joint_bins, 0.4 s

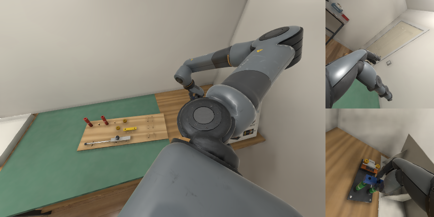R joints 80 127 -115 102 -103 86 -41, 207 -624 981, -1 -2 -100, -85 -52 2, 3, tips 17 32 124, 24 58 125, 6 45 63, -14 43 56. L joints -46 80 68 137 -122 34 -40, 486 277 1347, 74 -67 -2, -66 -74 11, 96, tips 17 13 122, 29 -106 123, 6 -107 125, -18 -107 121. Torso joints 724. Base. Head -57 48. Camera 94 -66 1477, 37 -56 -74, -83 -55 0

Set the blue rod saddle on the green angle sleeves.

126 123 124 125 129 122 131 0 128 128 128 128 128 128 128 128 128 128 128 128 128 128 128 128 128 128 128 255 128 128 128 128 128 128 128 128 128 128 128 128 128 128 128 128 128 128
